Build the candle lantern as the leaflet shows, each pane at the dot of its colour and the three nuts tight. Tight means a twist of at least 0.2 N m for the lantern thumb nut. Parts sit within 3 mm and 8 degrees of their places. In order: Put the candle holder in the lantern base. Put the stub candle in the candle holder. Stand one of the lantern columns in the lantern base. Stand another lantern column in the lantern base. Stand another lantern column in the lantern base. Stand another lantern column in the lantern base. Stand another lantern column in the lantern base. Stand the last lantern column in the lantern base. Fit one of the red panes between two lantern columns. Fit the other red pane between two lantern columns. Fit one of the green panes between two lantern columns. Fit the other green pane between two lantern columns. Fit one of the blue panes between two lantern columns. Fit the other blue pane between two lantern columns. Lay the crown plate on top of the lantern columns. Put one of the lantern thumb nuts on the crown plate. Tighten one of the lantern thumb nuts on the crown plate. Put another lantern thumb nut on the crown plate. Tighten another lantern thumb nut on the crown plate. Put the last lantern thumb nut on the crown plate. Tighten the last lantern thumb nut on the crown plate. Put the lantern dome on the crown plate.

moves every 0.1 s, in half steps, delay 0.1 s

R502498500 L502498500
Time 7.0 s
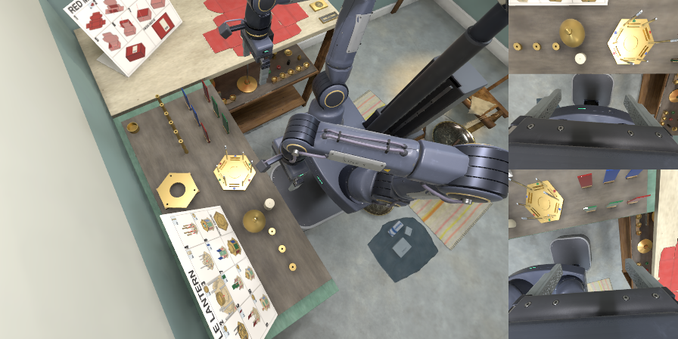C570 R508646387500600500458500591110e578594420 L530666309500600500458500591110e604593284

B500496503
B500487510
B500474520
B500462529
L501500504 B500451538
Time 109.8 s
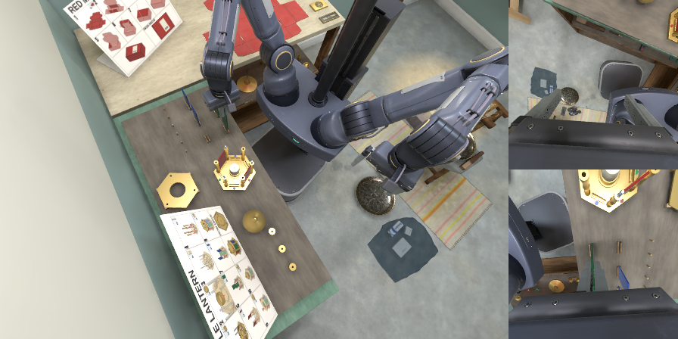C570 R482684368500600500414500450003e492600443 L591653301500600500429500570110e648604353

R508436416
R509436415
R510440413
R513460405
R511486397
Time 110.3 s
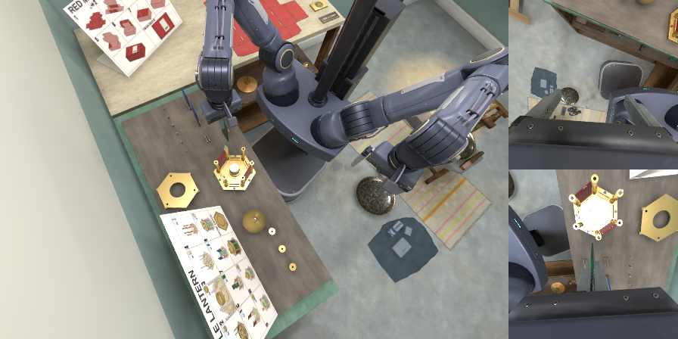C570 R484667346500600500414500450003e484604426 L591653300500600500429500570110e648604353

R510514398
R509536407e485544406
R507564435
R504588462
R494598484
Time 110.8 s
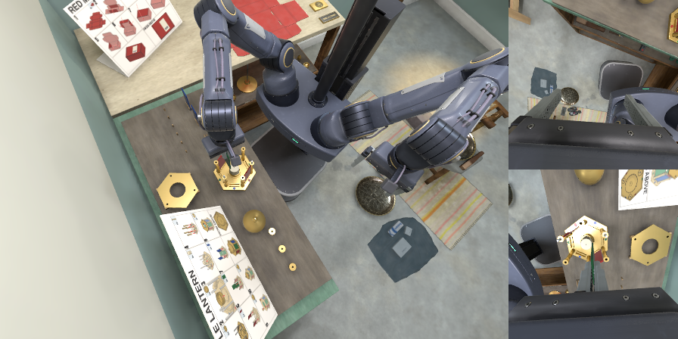C570 R486676323500600501414501450003e480614402 L591653300500600500429500570110e648604353

R487596491
R477572492
R474542488
R481516492
hold
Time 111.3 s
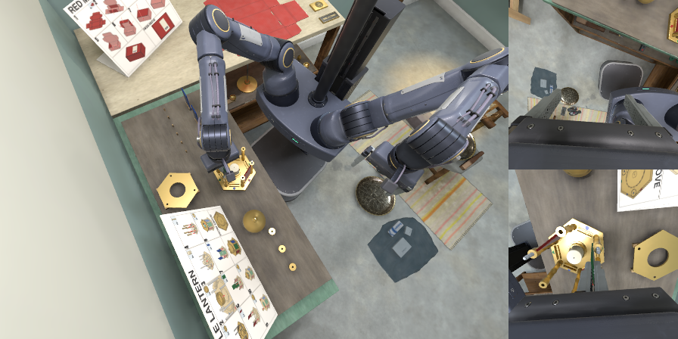C570 R482695320500600500414500450003e476621397 L591653300500600500429500570110e648604353

hold
R501498503
R499498502500500500506
R497500501
R496502499
R494502498500502500500
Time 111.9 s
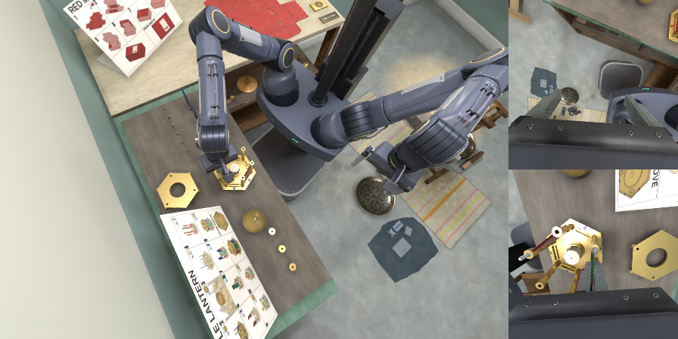C570 R481695320500600500414500450003e476621396 L591653300500600500429500570110e648604353

R494502498
R497504501
R499508502
R501510503
R501510503
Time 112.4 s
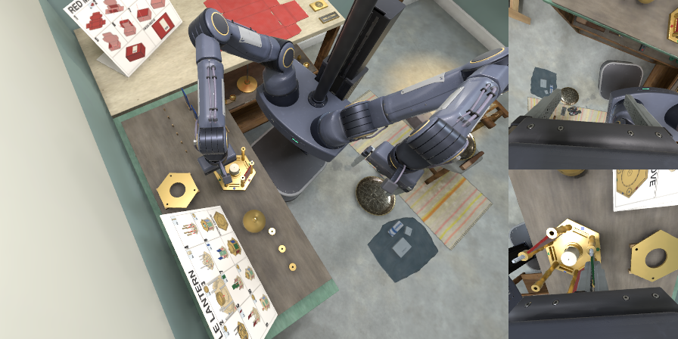C570 R480696319500600500413500450003e475622395 L591653300500600500429500570110e648604353

R501508503
R499508502
R499508502
R501508503500500500510
R501506503500500500505
